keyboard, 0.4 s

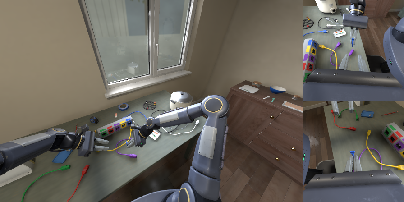R -140 603 344, -68 71 -19, -27 0 96, 4. L -249 525 299, 69 68 25, 33 1 -94, 28. Base. Camera 772, 0 60 80, 100 0 0

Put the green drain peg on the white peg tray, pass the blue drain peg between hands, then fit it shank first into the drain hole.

R> a42 f5 s19 q3 x3 L> d27 f17 w8 z5
